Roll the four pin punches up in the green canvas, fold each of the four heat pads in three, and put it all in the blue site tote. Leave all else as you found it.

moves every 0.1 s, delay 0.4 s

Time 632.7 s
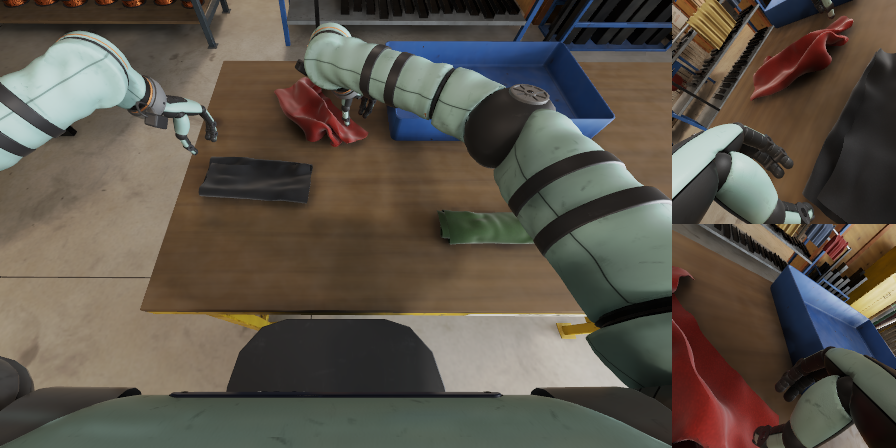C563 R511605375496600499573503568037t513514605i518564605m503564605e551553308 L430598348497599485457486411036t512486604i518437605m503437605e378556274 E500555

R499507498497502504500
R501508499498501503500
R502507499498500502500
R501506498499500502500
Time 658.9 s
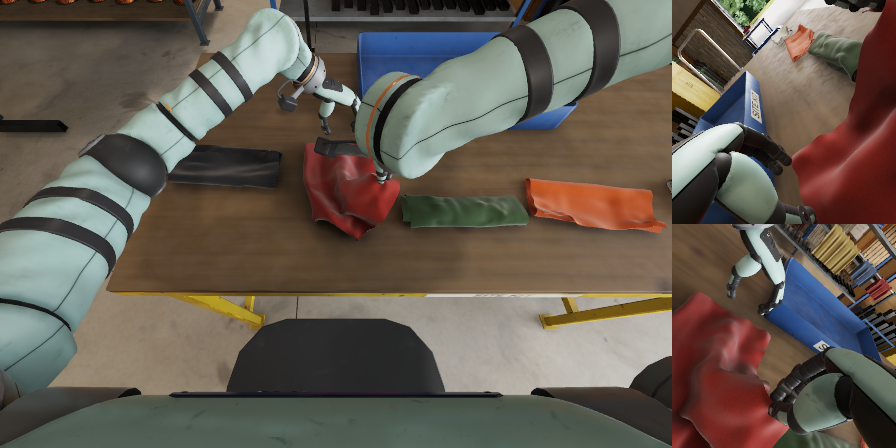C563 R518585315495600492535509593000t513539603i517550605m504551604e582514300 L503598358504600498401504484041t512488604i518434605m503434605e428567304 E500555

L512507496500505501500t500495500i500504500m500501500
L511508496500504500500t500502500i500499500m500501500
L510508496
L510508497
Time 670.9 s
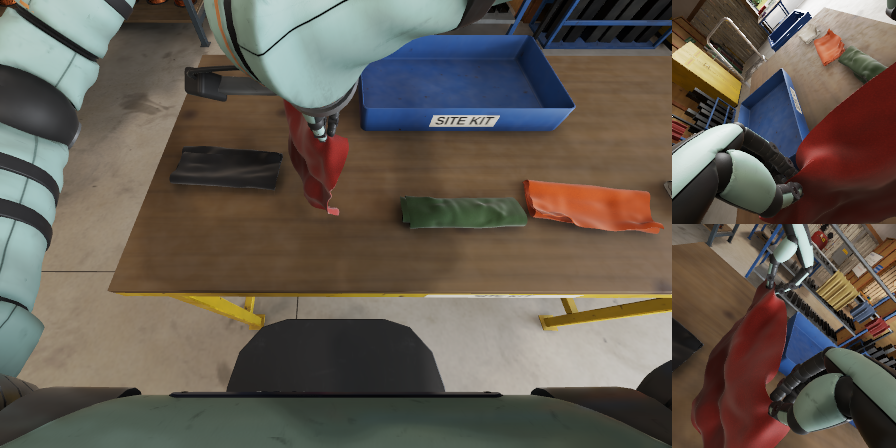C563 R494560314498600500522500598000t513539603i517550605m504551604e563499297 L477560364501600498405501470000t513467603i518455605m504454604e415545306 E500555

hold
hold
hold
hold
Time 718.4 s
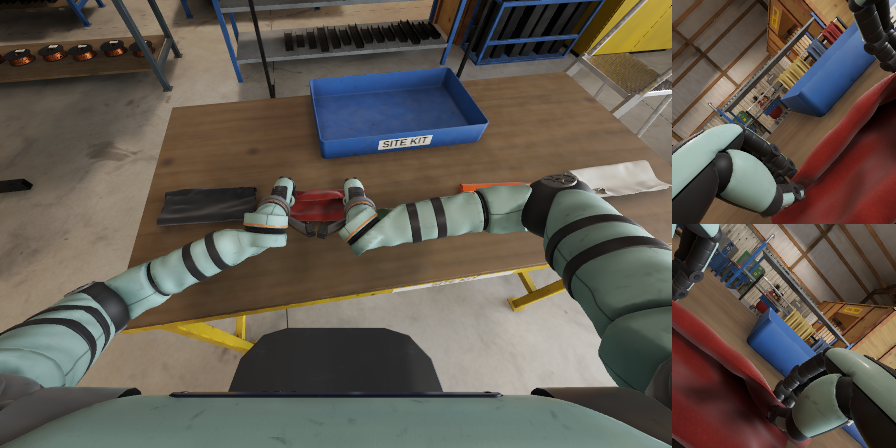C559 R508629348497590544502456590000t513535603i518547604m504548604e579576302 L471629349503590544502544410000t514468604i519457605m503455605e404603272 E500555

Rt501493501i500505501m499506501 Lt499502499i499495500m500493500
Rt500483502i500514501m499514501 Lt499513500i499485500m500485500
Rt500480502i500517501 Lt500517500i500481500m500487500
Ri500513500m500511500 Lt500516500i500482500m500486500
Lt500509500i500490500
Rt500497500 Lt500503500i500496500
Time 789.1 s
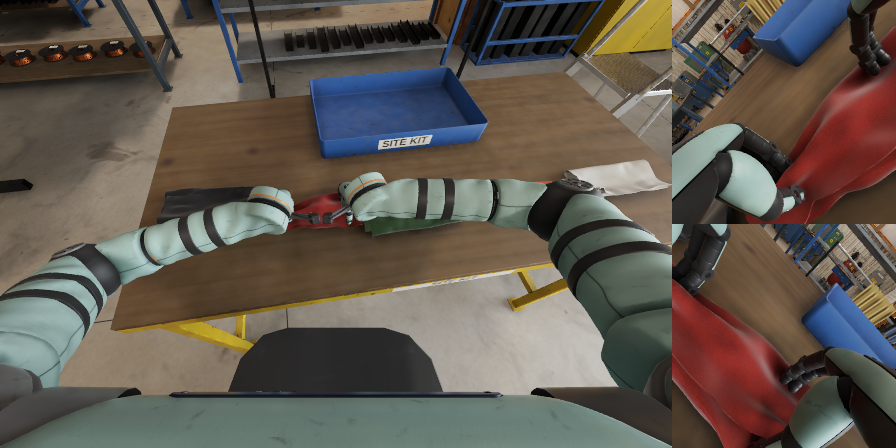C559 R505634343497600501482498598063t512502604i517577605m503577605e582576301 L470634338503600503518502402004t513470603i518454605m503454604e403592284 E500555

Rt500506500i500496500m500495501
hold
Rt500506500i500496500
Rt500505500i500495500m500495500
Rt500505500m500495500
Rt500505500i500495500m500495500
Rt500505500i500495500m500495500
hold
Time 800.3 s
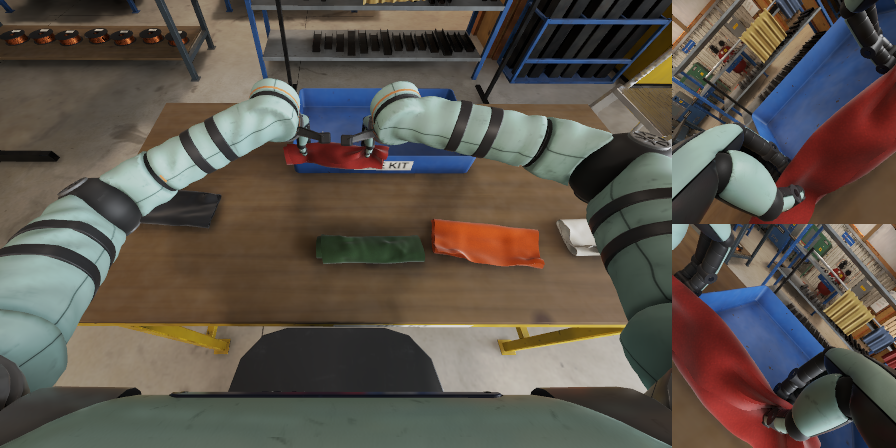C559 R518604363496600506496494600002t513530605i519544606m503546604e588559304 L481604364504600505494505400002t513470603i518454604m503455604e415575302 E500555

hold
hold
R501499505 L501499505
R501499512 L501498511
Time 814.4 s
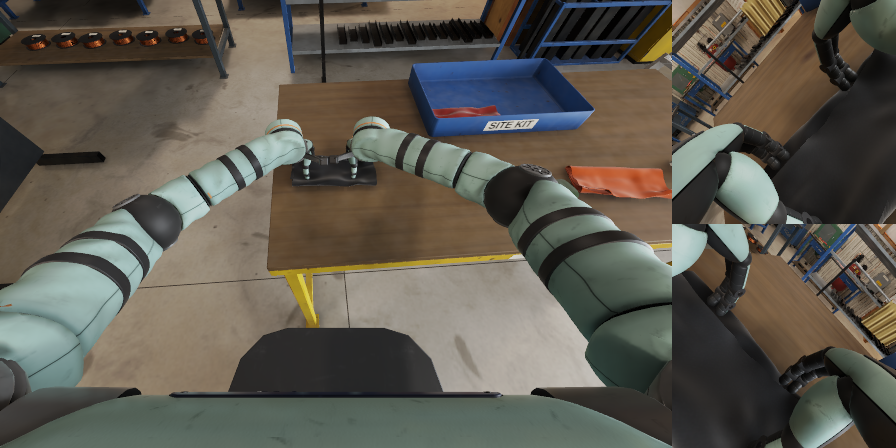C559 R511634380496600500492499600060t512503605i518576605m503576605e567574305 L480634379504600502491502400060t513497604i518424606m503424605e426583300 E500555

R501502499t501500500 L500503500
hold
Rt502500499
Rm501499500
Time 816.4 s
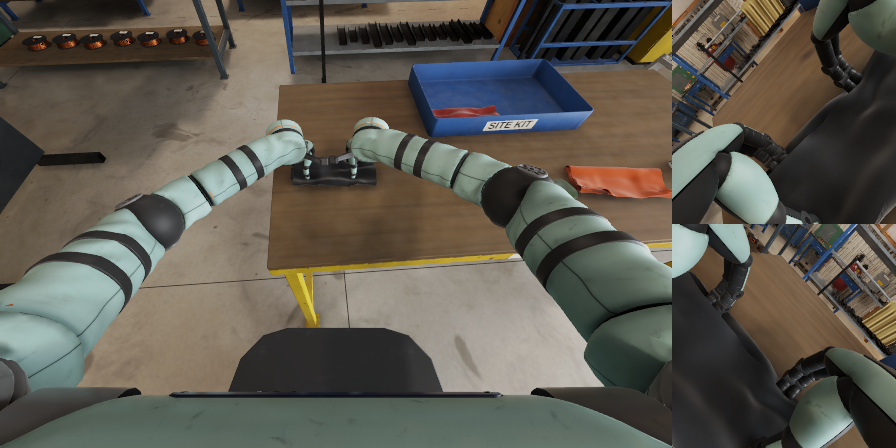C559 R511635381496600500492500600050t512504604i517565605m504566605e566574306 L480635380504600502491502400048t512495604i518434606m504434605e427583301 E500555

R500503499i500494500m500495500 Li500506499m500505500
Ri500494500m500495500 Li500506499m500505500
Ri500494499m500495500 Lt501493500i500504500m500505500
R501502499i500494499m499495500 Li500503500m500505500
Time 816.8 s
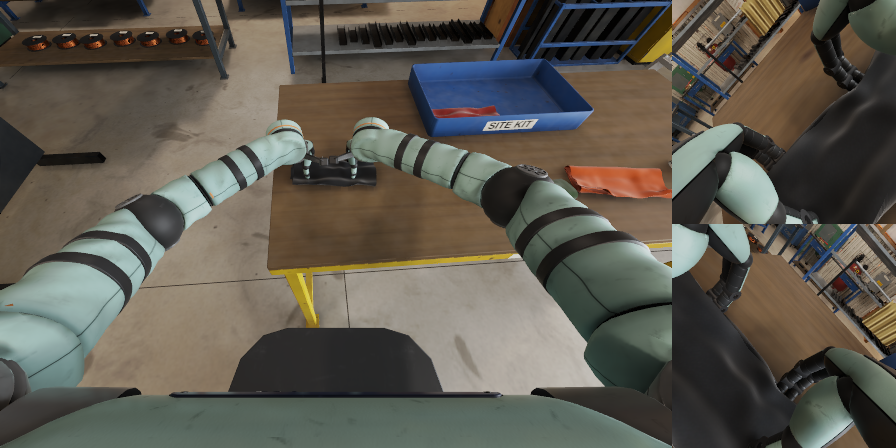C559 R511635381496600500492499600044t512504604i517560606m504561605e566574306 L480635380504600502491502400041t512493604i518440606m504439605e427583301 E500555

Ri500494500m499495500 Lt501493500i500503500m500505500
Rm500495500 Li500503500m500505500
R500503500i500495500m500495500 Lt500493500i500503500m500505500
Ri500494499m500495500 L500503499i500503500m500505500
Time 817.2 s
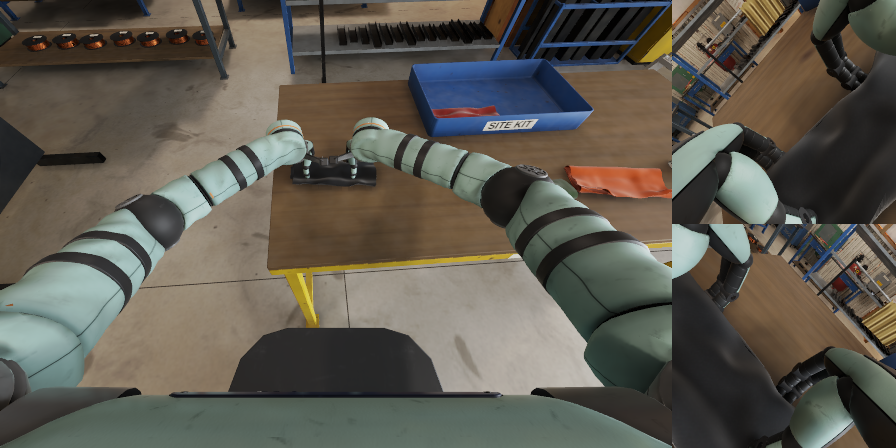C559 R511635381496600500492499600038t512504604i517554606m504556605e566574306 L480635380504600502491502400033t512491604i518446605m504444605e427583301 E500555

R500502499i500494500m500495500 Lt500493500i500504500m500505500
Ri500495500m500495500 Lt501498500m500505500
Ri500494499m500495500 Li500504500m500506499
R501503499i500494498m500495500 Li500504500m500506499
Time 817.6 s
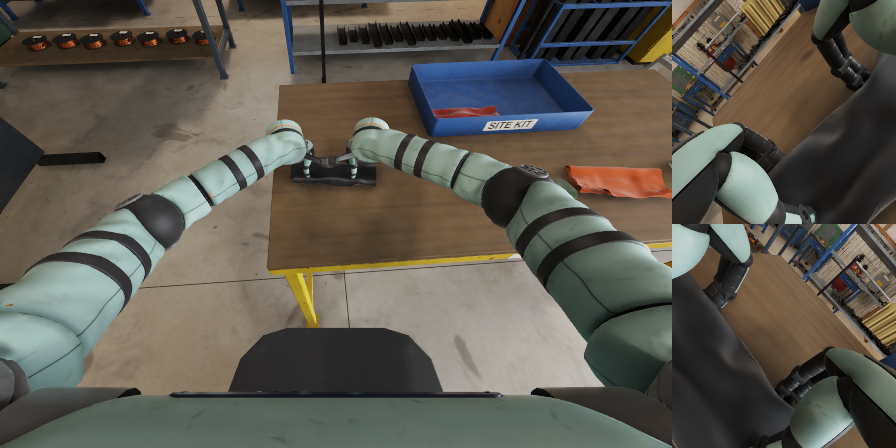C559 R511635381496600500492499600033t512504604i517548606m503550605e566574306 L480635380504600502491502400026t512488604i518450605m504448605e427583301 E500555

Rm500495500 Li500504500
Rm500495500 Li500504500m500505500
Rt501508500m500499499 Li500504499m500504500
Rt501516500i499494498m500497499 Li500505499m500505500
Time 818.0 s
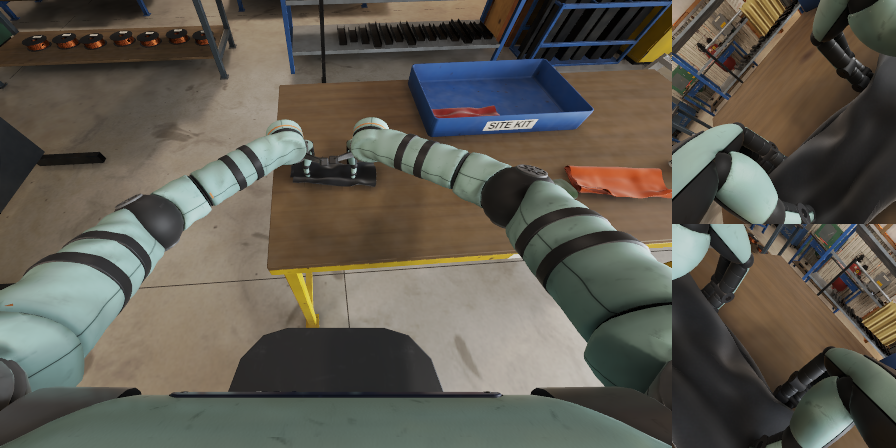C559 R511635381496600500492499600027t512504604i518543606m503545605e566574306 L480635380504600502491502400022t512488604i518453605m504453606e427583301 E500555

R500502499t501522498i499491496m501496497 Lm499500500
R501502500t502523497i499490495m501494497 Lm500499500
Rt502520497i499492496m501493498 Lt501491499m500502499
Rt501518497 Lt501484498i499505498m501505499
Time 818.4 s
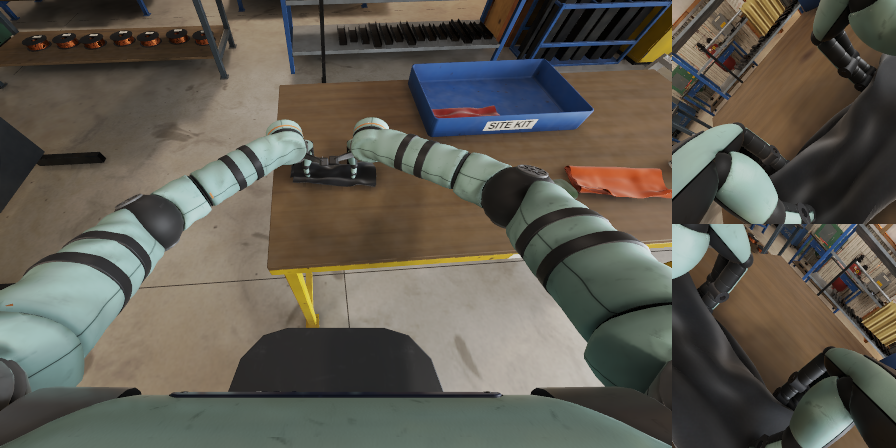C559 R511635381496600500491499600023t512504604i518539604m503540605e566574306 L480635380504600502491502400017t512487604i518458605m504458605e427583301 E500555

Rt501516497 Lt502478496i498508496m501507497
Lt501480496i498509496m500507498
Rt501517497 Lt501482496i499509496m500505498
Lm500505498
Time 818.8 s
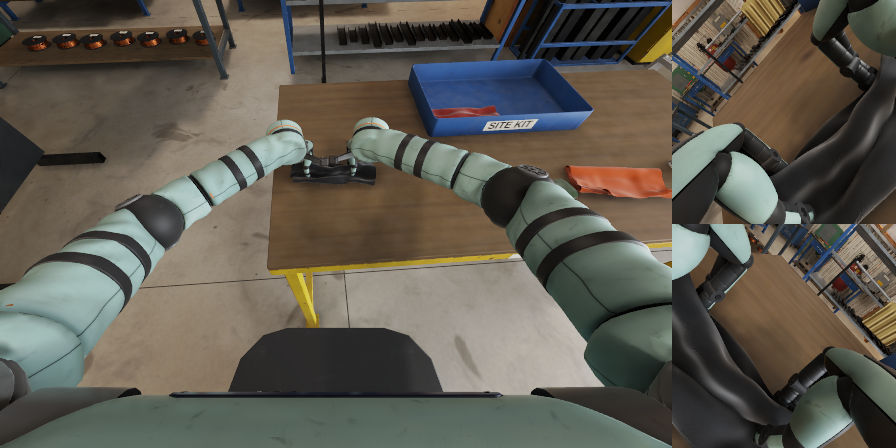C559 R511635381496600500492500600007t513516604i517534602m505537604e566574306 L480635380504600502491502400014t512487604i518461604m503459605e427583301 E500555

Lt502482495i498510495
Rt501517496
R500503500 Lt502482495
Li499510495
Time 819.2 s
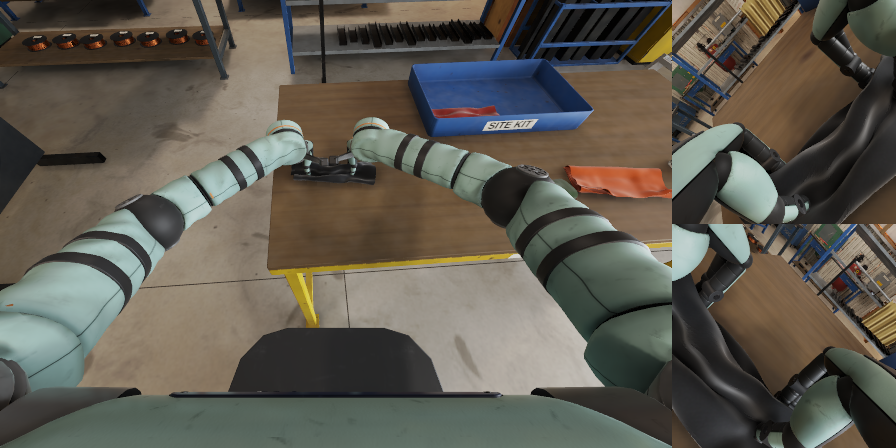C559 R511635381496600500492499600005t513517604i517534602m506536604e566574306 L480635380504600502491502400004t513479604i518463604m503463605e427584301 E500555

L499504500
R500502500
hold
Lt501482495
R500503500 L499503500
hold
hold
R500502500
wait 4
R500501500 L500502499
R500500500 L500500499
R500497500 L499498500
R501495499 L499496500
R501493499 L500494499
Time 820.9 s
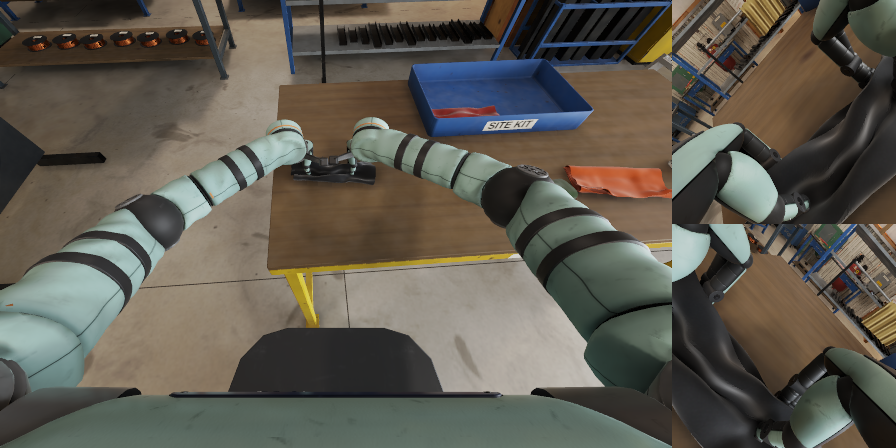C559 R511635381496600500492499600005t513518604i517534602m506536604e566574306 L480635380504600502491502400003t513479604i518462604m503462605e426583301 E500555

R501491499 L501492498
R501489498 L502489498
R502489498 L501488499
R502488499 L501488499t502483495
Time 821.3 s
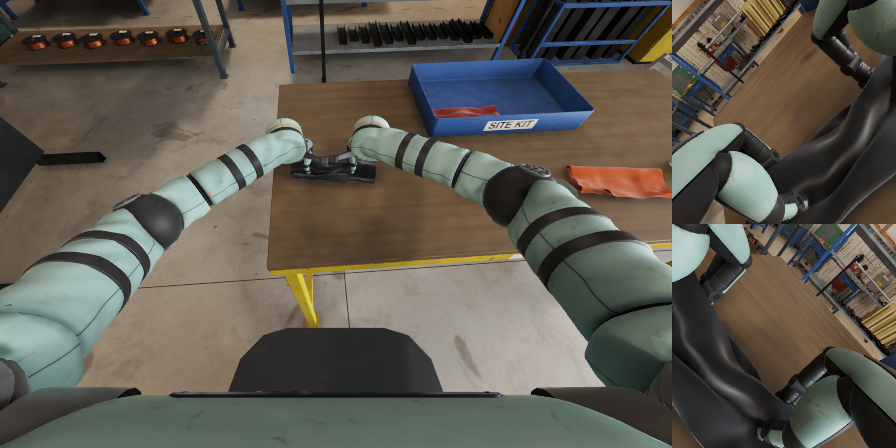C559 R511634380496600500492499600004t514519604i517534603m506536605e567574306 L480634380504600502491502400002t513478604i518463604m503463605e426583301 E500555

R502487499 L501488499
R501488499 L501488499
R501489499 L501488499
R501490499 L501490499
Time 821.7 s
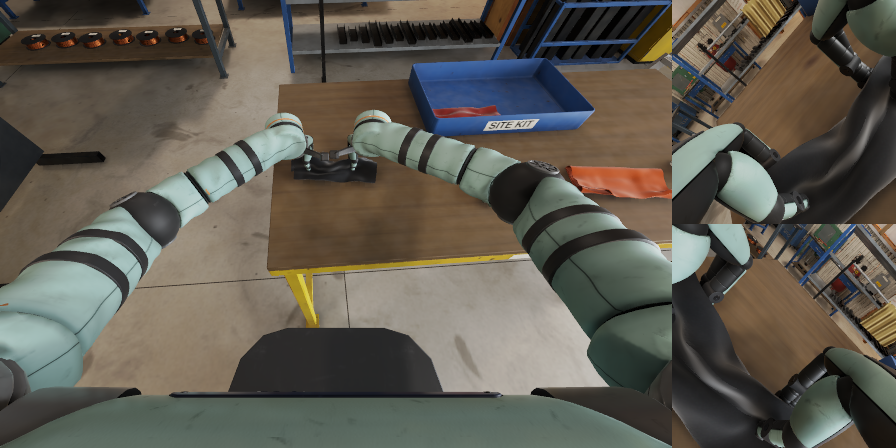C559 R511630380496600501492499600004t514519604i517535603m506536605e569572306 L481630379504600502491502400001t512477604i518463604m503463605e425582301 E500555

R501492499 L501493499
L501495499
hold
hold
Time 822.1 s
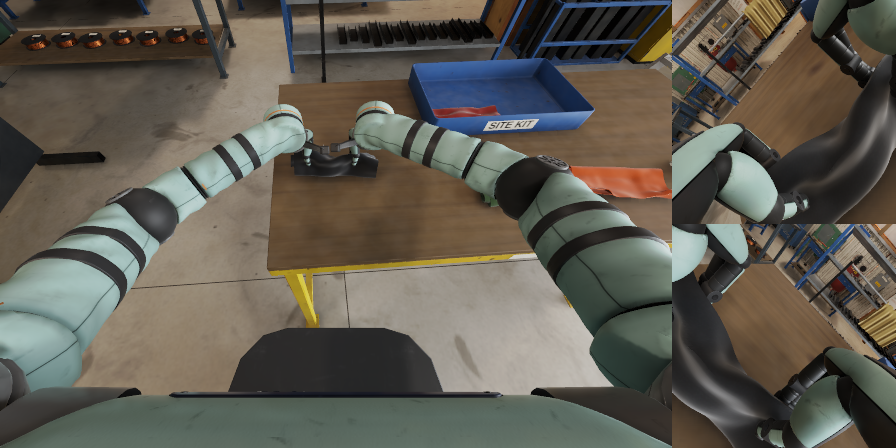C559 R512625380496600501492499600004t514519604i517535603m506536605e570570306 L481625380504600502491502400001t513477604i518463604m503463605e425581301 E500555

L500499498
R500497498 L500498498
R501492499501500500500 L500492499
R501486500502500500500 L500485500501500500500
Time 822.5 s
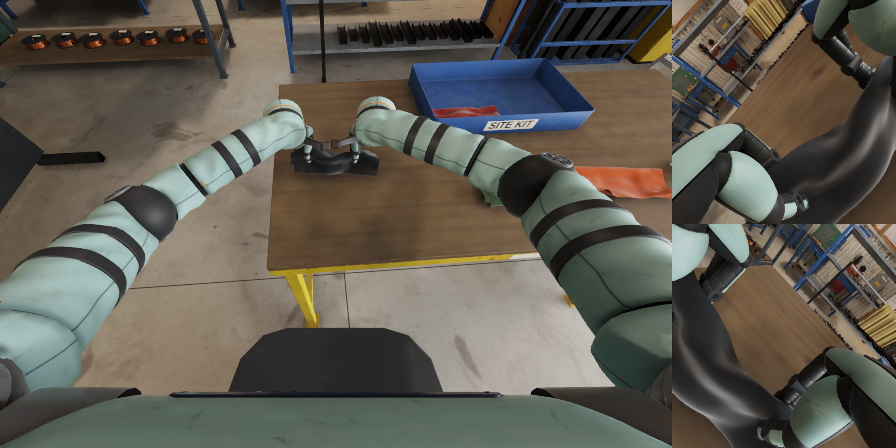C559 R512623380496600500492499600004t514519604i517535603m506536605e571569306 L482624380504600502491502400001t513477604i518463604m503463605e425580302 E500555

R501480501503500500500 L501479502502500500500
R502475503503500500500 L501475504502500500500
R503475506503500500500 L501476507502500500500
R503477508 L501477509502500500500
R504479511502500501500 L502478512503500500500
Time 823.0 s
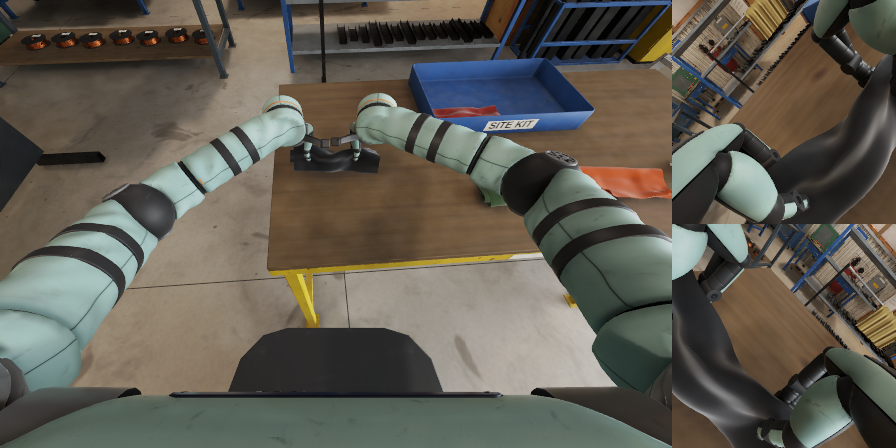C559 R512621381496600502492498600004t514519604i517535603m506536605e572568307 L482621380504600502491503400001t513477604i518463604m503463605e425579302 E500555

R504479514503500501500 L503480514503500500500
R504482515503500500500 L503482515502500500500
R503486514 L503485514502500500500
R502489511501500500500 L502489510502500500500
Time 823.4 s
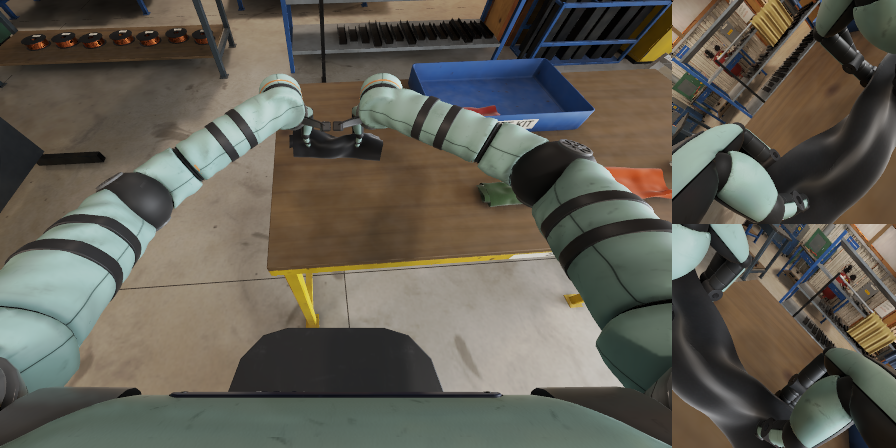C559 R513611384496600506492494599004t514519604i517535603m506536605e573564308 L482611383505600505491506401001t513477604i518463604m503463605e425575305 E500555

R502492507501501500500 L501493507
L501495503
R501497500501500500500
hold
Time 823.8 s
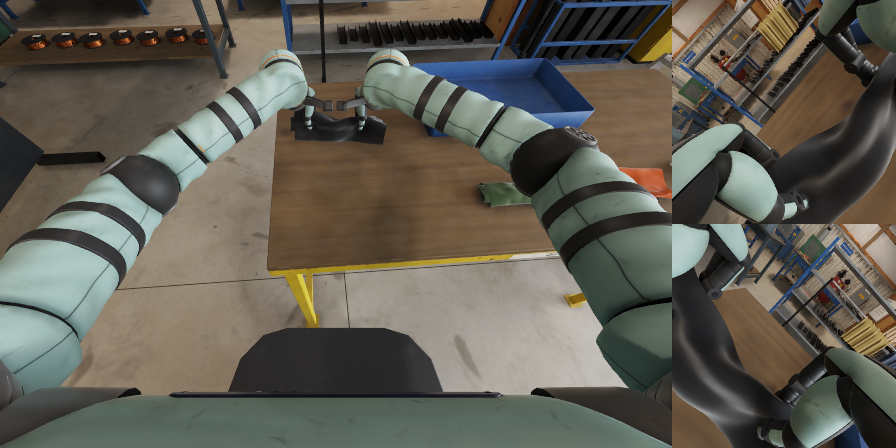C559 R515603391495599509492491599004t514519604i517535603m506536605e570560309 L484603390505600509491509401001t513477604i518463604m503463605e430569307 E500555

hold
R500499498
hold
L499499499
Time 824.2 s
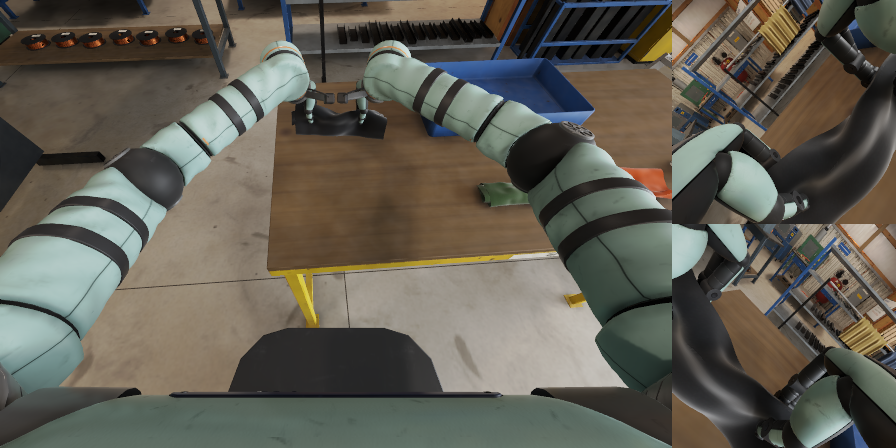C559 R515602393495599510492490599004t514519604i517535603m506536605e569559309 L484602393505599509491510401001t513477604i518463604m503463605e432568308 E500555

hold
hold
L499498498
B501496500
B504489501
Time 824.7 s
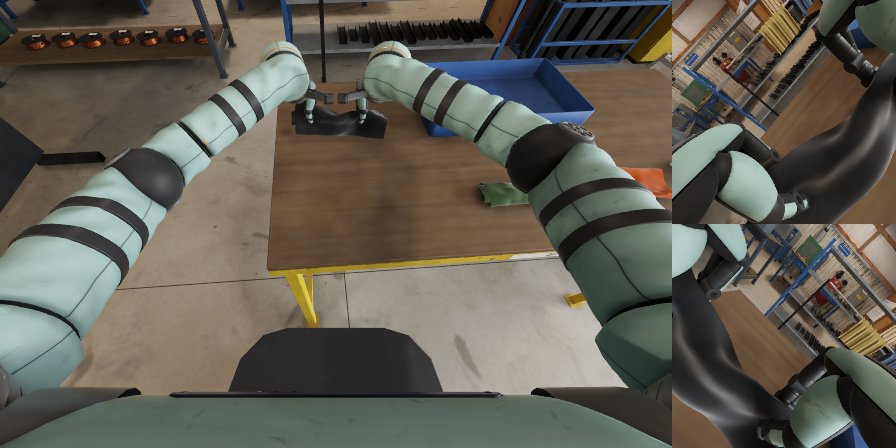C559 R515602393495599510492489599004t514519604i517535603m506536605e569559309 L484602393505599510491510401001t513477604i518463604m503463605e432568308 E500555

B506481502
B508473503
B511465503
B513458504
B515453505
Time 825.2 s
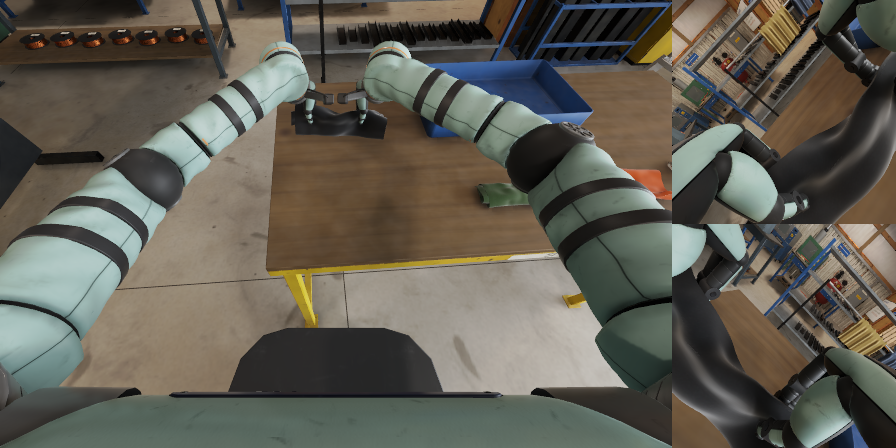C559 R516602393496599510492489599004t514519604i517535603m506536605e571559310 L484602393505599510491510401001t513477604i518463604m503463605e433568309 E500555

B516448505
B518443505
B519439506
B520436506
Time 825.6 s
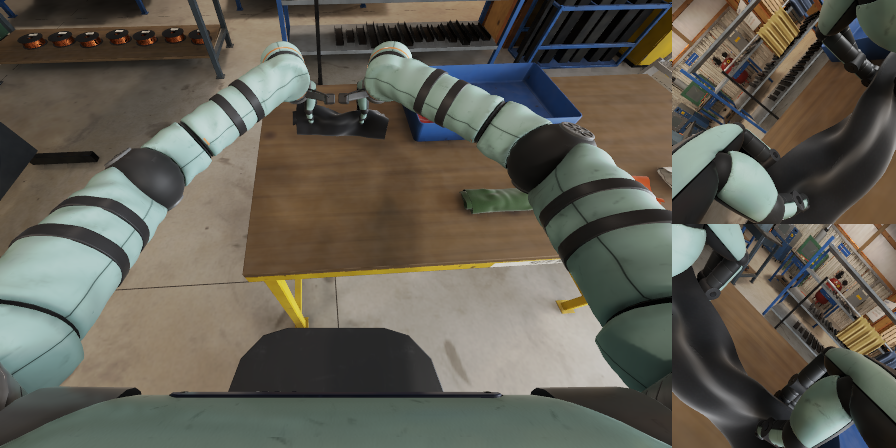C559 R516602393495599510492489599004t514519604i517535603m506536605e570559310 L485602393505599510491510401001t513477604i518463604m503463605e433568308 E500555

B520435506
B520434506
B521435506
B521436506
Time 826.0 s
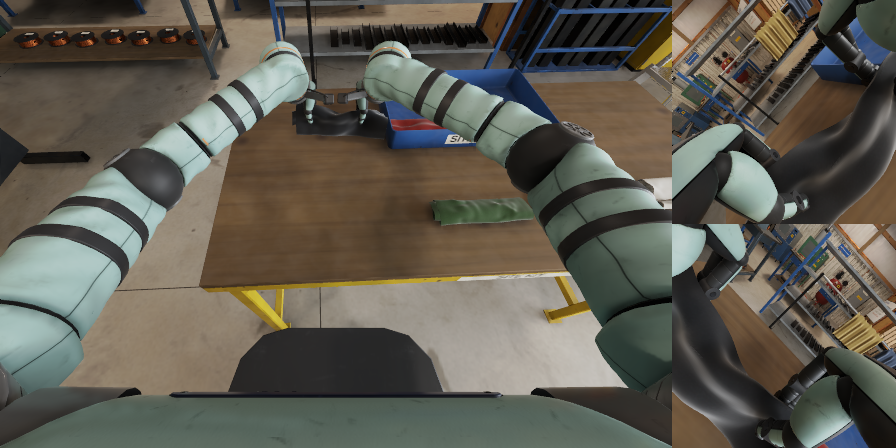C559 R515602393495599510492489599004t514519604i517535603m506536605e570559310 L484602393505599510491510401001t513477604i518463604m503463605e433568308 E500555

B519438506
B518442505
B517446505
B515451505
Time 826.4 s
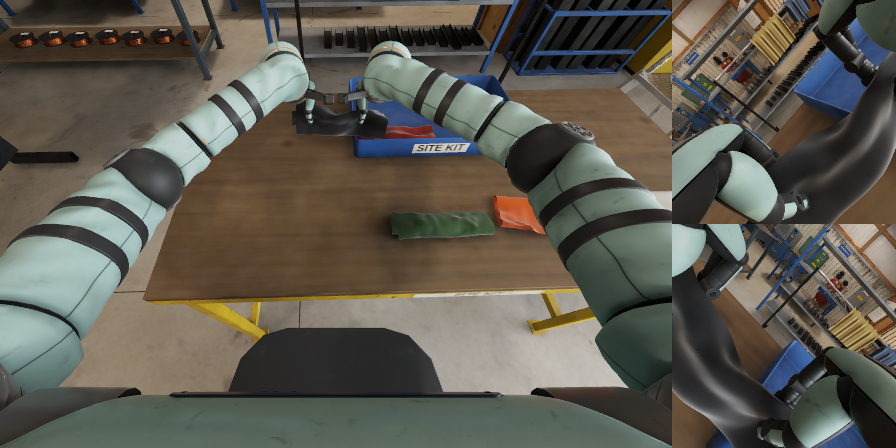C559 R515602393495599510492489599004t514519604i517535603m506536605e569559310 L484602393505599510491510401001t513477604i518463604m503463605e431568308 E500555

B513457504
B511464503
B509471503
B507479502
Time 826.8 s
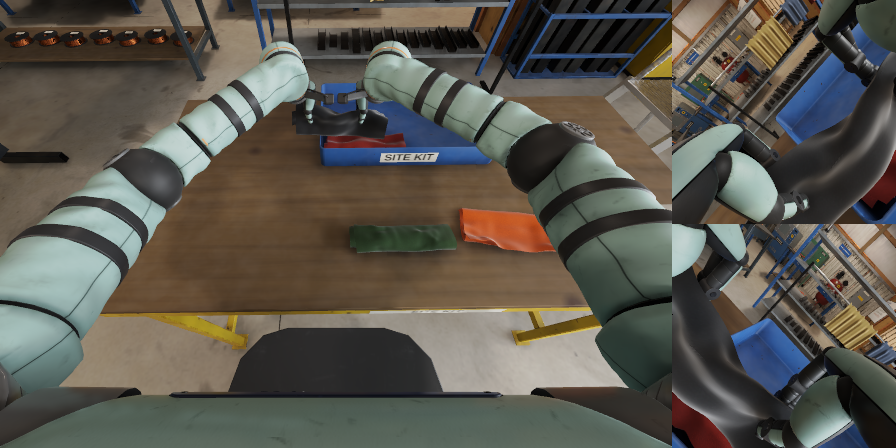C559 R515602393495599510492489599004t514519604i517535603m506536605e568559309 L484602393504599510491510401001t513477604i518463604m503463605e431568308 E500555

L497498498 B504487501
B502494501
hold
hold
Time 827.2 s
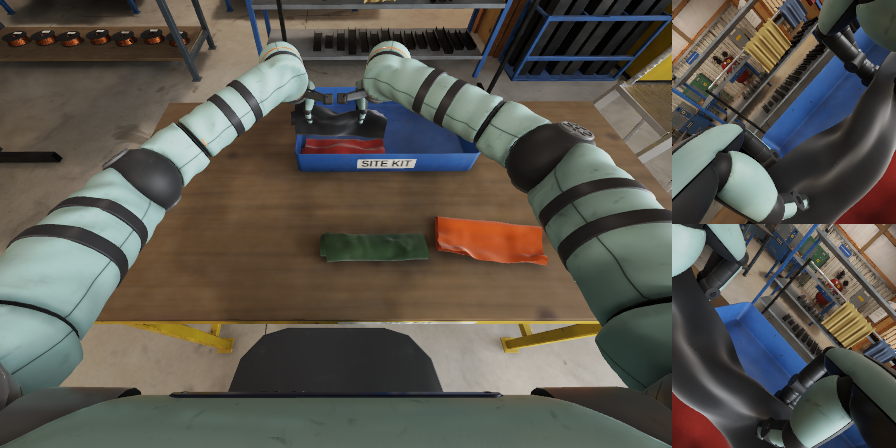C559 R514602393495599510492489599004t514519604i517535603m506536605e568559309 L483602393504599510491510401001t513477604i518463604m503463605e430568308 E500555

hold
hold
hold
hold
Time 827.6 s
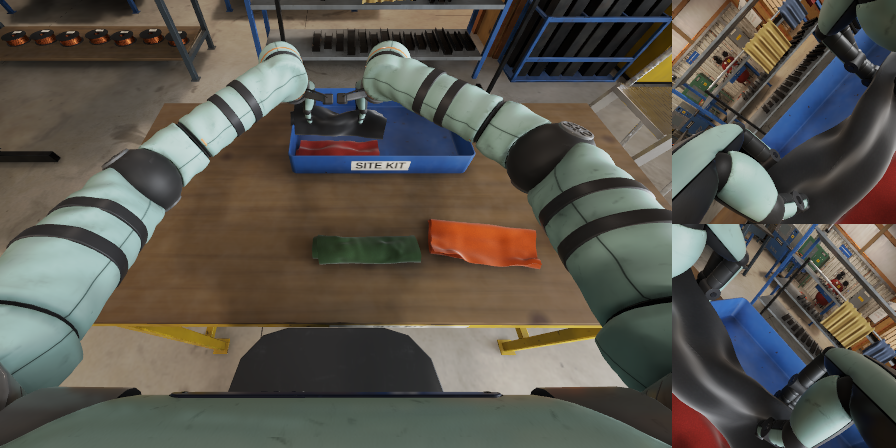C559 R515602393495599510492489599004t514519604i517535603m506536605e568559309 L483602393505599510491510401001t513477604i518463604m503463605e431568308 E500555

R500497498 L500497498
Re499503502 L499497498e501502502
Re500505503 Le500505503
Re501506504 Le499507504
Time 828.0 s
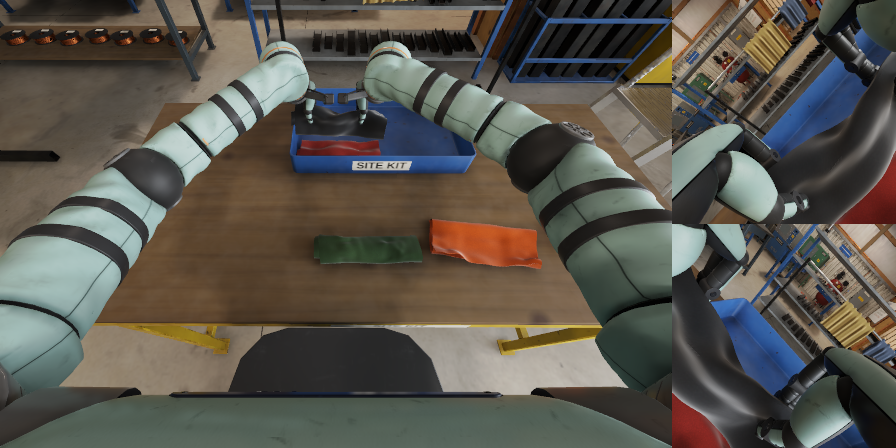C559 R515602393495599510492489599004t514519604i517535603m506536605e569559309 L484602393505599510491510401001t513477604i518463604m503463605e432568308 E500555

Re502506504 Le499507505
R500497499e502508504 L500497499e499509505
Re502509505 L500496498e499510506
Re503510506 Le498511507
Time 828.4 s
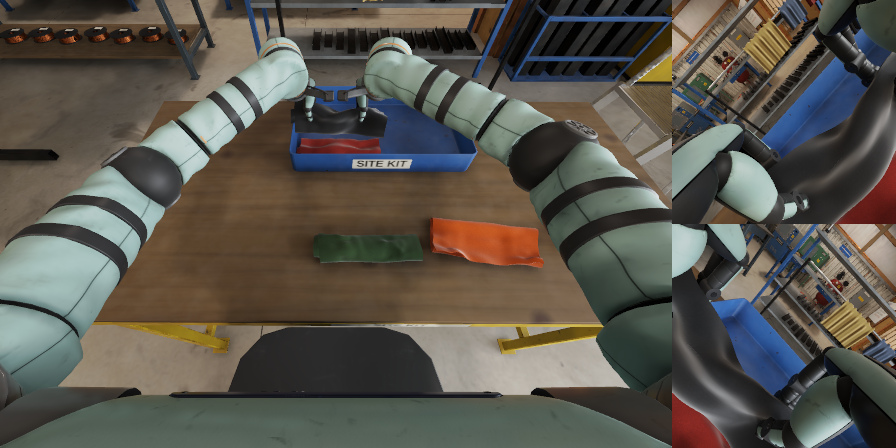C559 R515600392495599510492489599004t514519604i517535603m506536605e570559309 L484600392505599510491510401001t512477604i518463604m503463605e431567308 E500555

R500497498e503511506 Le498512508
Re503512507 Le499513508
Re503512507 Le499513509
Re503512508 Le499513509
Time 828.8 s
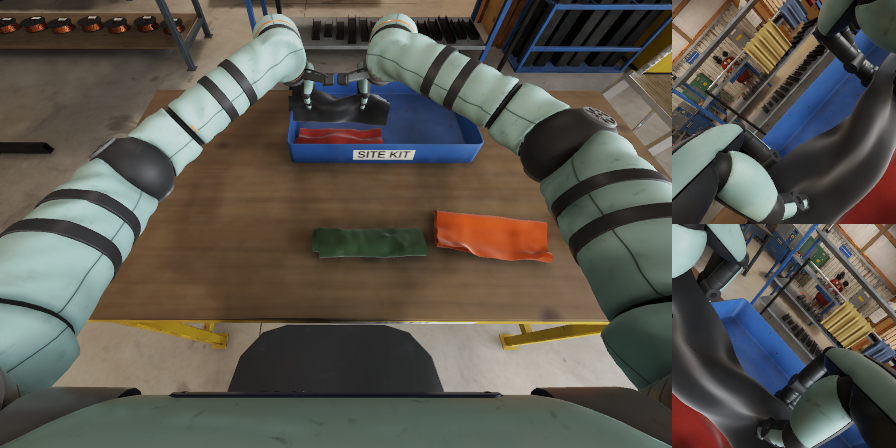C560 R515593390495599510492489599004t514519604i517535603m506536605e571555308 L484594390505599510491510401001t512477604i518463604m503463605e430565307 E500555

Re502512508 Le499514509
R500497498e502513508 Le500513510
Re502513508 Le500513510
Re501513508 Le500513510
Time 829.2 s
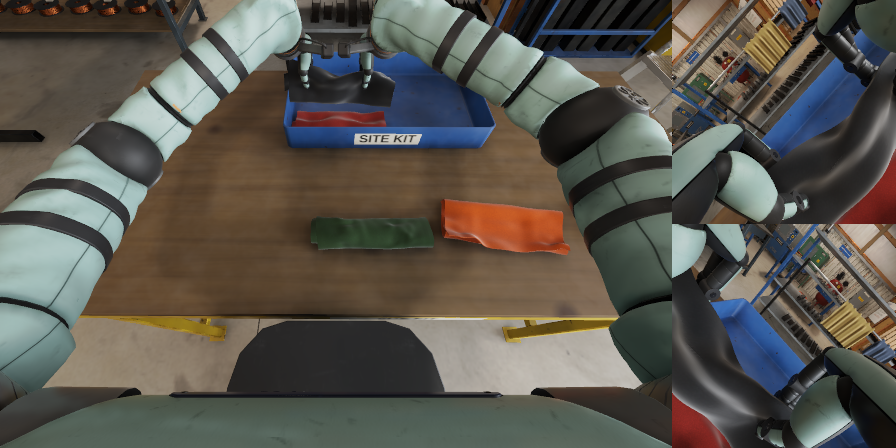C562 R515584386495599510492489599004t514519604i517535603m506536605e574551307 L484584385505599510491510401001t512477604i518463604m503463605e428561307 E500555

Re501513508 Le501513510
Re501512509 Le501513510
Re500513509 Le501513511
Re500514509 Le502513511
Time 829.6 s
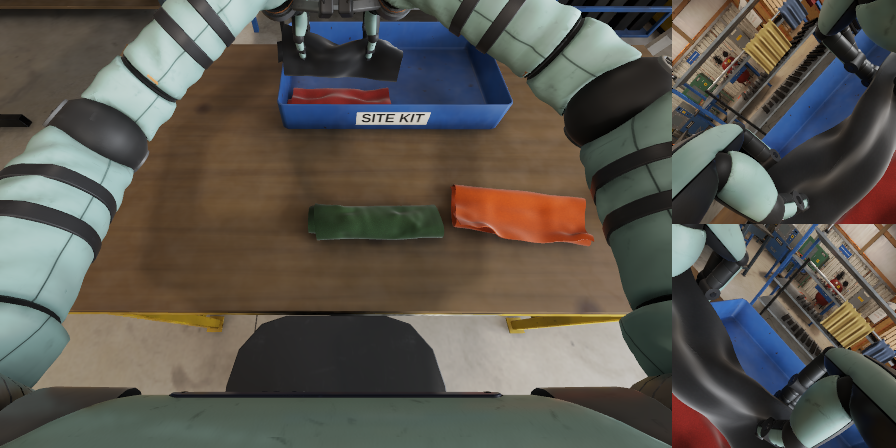C565 R515573380495599510492489599004t514519604i517535603m506536605e576546305 L484573380505599510491510401001t512477604i518463604m503463605e427557305 E500555

Re500513509 Le502513511
R500499498e500512509 Le502512510
Re499510507 L500499499e502510508
R500498499e498508506 Le502507506
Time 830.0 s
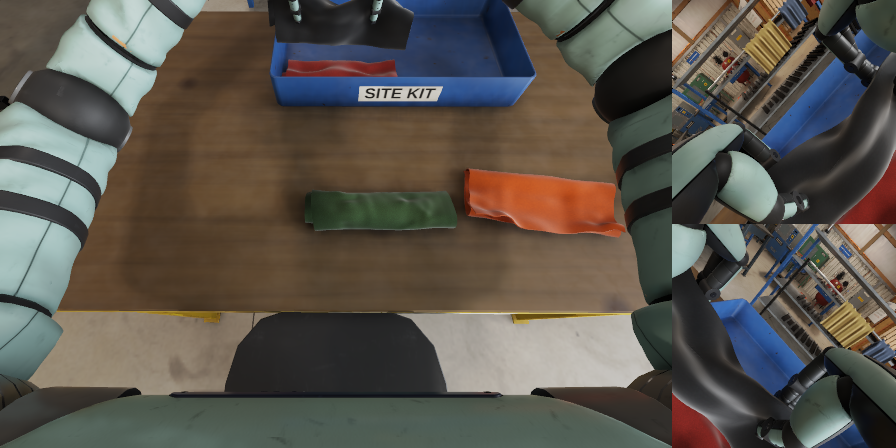C568 R515561374495599510492489599004t514519604i517535603m506536605e577540303 L484562374505599510491510401001t512477604i518463604m503463605e427552304 E500555

Re498507505 Le502506505
R500500498 L499500498
Re498505503 Le502504502
hold
